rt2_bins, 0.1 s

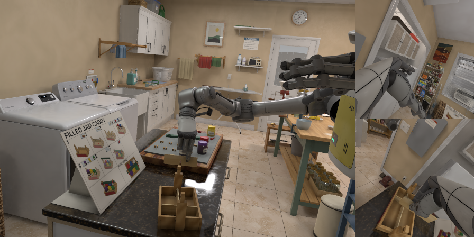R 640 84 1110, -1 8 -100, -16 98 8, 0, tips 18 44 133, 18 57 135, 7 49 68, -11 47 60. L 391 470 1434, 87 -37 -34, -49 -78 -40, 104, tips 9 10 133, 25 -112 135, 6 -113 135, -11 -113 131. Base. Camera 498 975 1465, 20 -95 -23, -97 -23 9

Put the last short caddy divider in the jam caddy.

0 126 134 115 128 128 134 255 128 128 128 128 128 128 128 128 128 128 128 128 128 128 128 128 128 128 0 128 128 128 128 128 128 128 128 128 128 128 128 128 128 128
